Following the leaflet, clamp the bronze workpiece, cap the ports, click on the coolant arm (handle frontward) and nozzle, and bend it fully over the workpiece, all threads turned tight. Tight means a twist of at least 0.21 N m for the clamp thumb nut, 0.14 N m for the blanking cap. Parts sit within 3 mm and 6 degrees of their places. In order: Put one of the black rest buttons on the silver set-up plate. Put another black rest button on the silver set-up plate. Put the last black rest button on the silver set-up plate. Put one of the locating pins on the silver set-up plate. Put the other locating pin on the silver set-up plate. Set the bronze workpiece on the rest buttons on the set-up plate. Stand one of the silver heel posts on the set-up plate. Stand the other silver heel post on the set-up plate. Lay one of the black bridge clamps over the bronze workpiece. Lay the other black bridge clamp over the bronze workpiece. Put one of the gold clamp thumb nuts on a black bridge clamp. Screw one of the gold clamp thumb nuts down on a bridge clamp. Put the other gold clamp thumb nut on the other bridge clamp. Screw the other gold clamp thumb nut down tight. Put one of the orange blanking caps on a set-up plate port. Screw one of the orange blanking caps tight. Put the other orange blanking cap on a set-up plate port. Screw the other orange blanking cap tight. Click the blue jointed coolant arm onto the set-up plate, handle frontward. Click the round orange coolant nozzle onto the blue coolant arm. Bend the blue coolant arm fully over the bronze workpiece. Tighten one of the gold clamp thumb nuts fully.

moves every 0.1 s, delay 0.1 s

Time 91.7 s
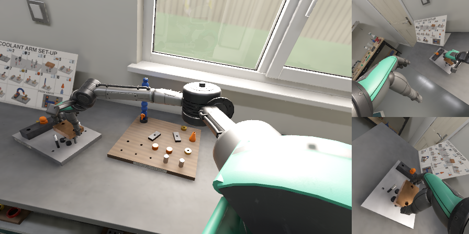C533 R412605365490599506409488539074t515501625i524590626m506590625r490543556l478542551e522548336 L411504303501600500580500440096t515512623i521394624m504394625r487393622l472396602e424512224 E447526

hold
R501498499499500501500
R500500499498499502500e499499501
R501502499
R501501499
R501500499
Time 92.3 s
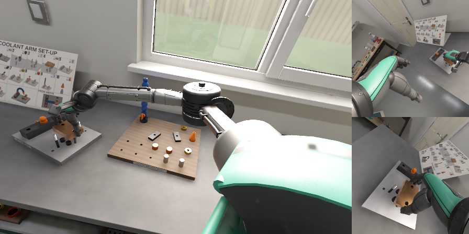C533 R412606365488599504408487538074t515501625i524590626m506590625r490543556l478542551e522548337 L411504303501600500580500440096t515512623i521394624m504394625r487393622l472396602e424512224 E447526

R501500499
R500499499
hold
R500497499
R501497499
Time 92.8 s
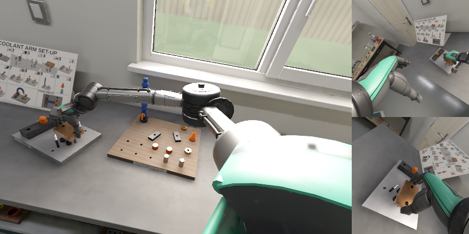C533 R412608365488599504408487538074t515501625i524590626m506590625r490543556l478542551e522549336 L411504303501600500580500439096t515512623i521394624m504394625r487393622l472396602e424512224 E447526

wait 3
R500496499
R499496498
R498496498
R498497498500500499500
R499497499499500497500
